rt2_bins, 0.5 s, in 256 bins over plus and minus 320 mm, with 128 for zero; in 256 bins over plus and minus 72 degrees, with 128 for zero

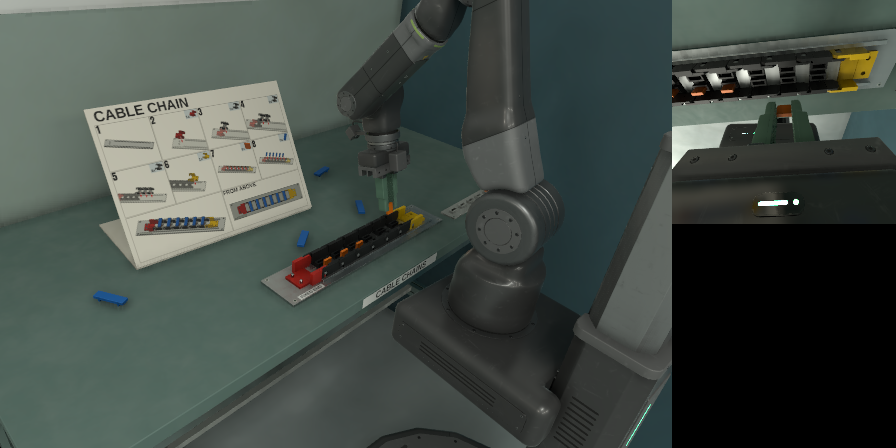R 350 -29 91, -25 -3 -97, 10 -100 1, 17. Base. Camera -262 686 593, 63 -58 -52, -65 -76 8

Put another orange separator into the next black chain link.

0 128 141 114 128 130 128 255 128 128 128
